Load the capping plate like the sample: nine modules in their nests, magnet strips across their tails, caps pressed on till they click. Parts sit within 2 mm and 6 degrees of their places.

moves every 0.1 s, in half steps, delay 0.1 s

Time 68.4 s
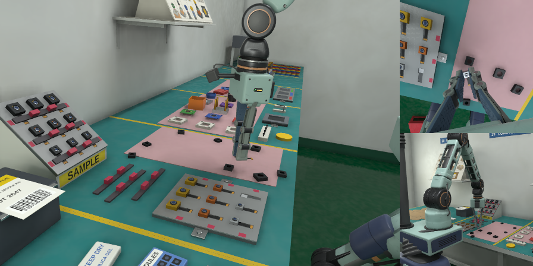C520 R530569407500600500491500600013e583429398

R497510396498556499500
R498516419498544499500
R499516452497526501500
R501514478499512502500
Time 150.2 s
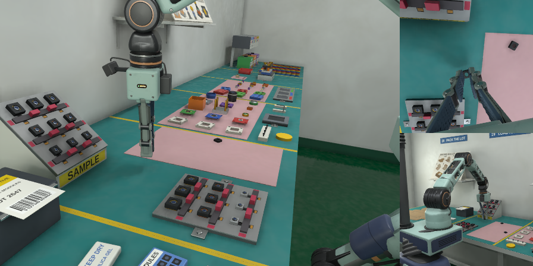C520 R481569406502600507504493600014e555455396

R580500416495516502500
R578500415496516500500
R579500417496514500500
R579500417496514500500
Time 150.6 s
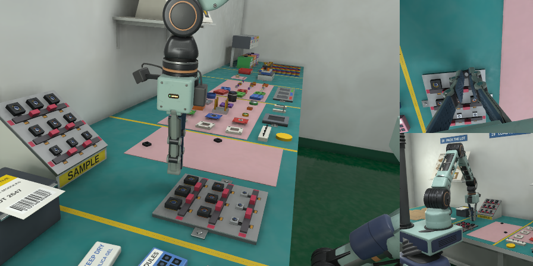C520 R498569388501600505515495599014e565443387

R580500416496516500500
R578500415496516500500
R572502421496514500500
R564508432496512500500
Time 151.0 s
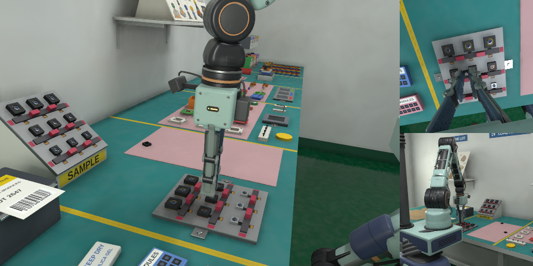C520 R514569370500600502527498596014e575436380

R548512449496508500500
R528512470498504499500
R512508486498502499500
R505504496
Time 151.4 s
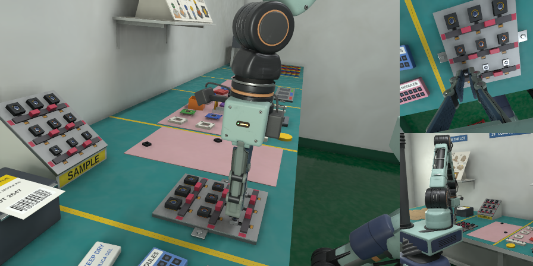C520 R521572362500600500531500595013e577435377

hold
hold
hold
hold
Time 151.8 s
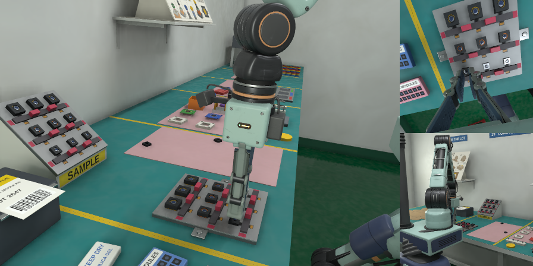C520 R522572362500600500531500595013e577435377

hold
hold
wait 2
R500494500500500500515
R501488503
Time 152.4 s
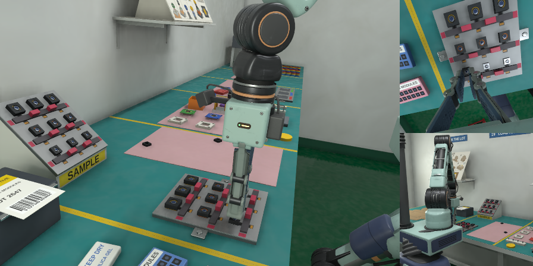C520 R522572362500600500531500595013e577434377

R500484516500502500500
R499486536500506500500
R497492569500510500500
R498496601500514500500
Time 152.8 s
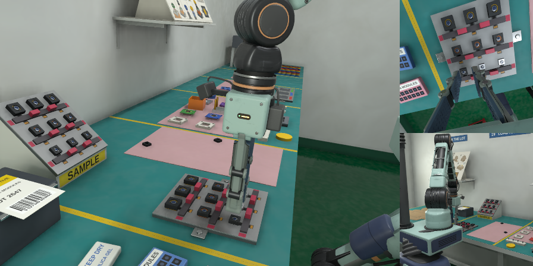C520 R522569367500600500534500594028e579433381

R498500622500516500500
R498500631500518500500
R497500632500520500500
R496500634503520499500
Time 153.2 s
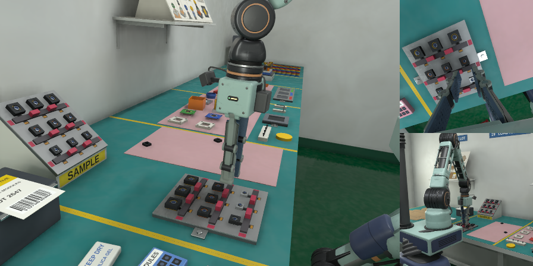C520 R521568394500600499545501589028e579432392

R497502632503518499500
R496502634502518501500
R498500635500520500500
R498498635500520500500
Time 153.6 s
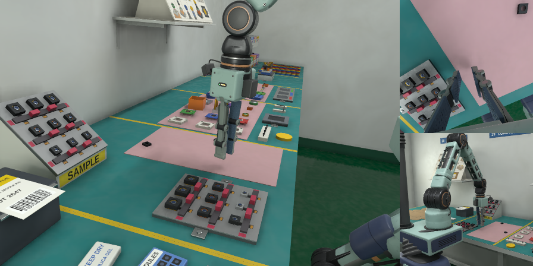C520 R521569422500600499558501582028e577434404

R497502632503518499500
R496504625503518499500
R498512606502516501500
R499518581502512501500
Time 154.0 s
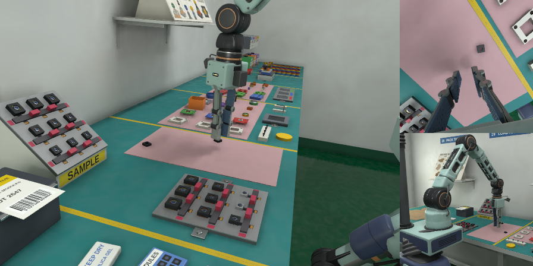C520 R520569450500600500569500573028e573440416

R499518547
R498512520502502501500
R500506504
R500502500
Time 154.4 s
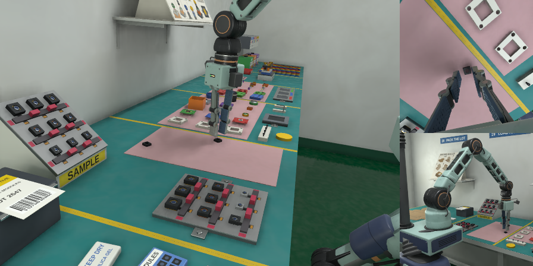C520 R520572459500600500571500570028e571443420

hold
hold
R500512500
R500522500500498500500
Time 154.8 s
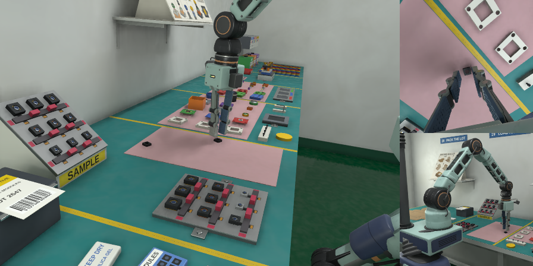C520 R520573459500600500571500570028e571443420

R500524500
R500518500
R500510500
R500504500
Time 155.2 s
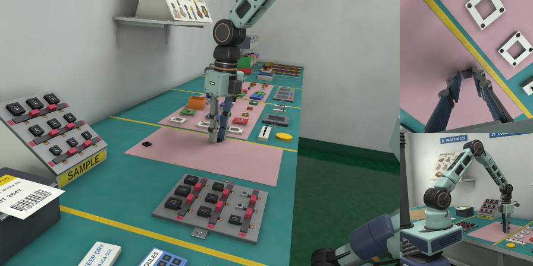C520 R520578459500600500571500571028e569445421

hold
hold
R500500500500500500485
hold
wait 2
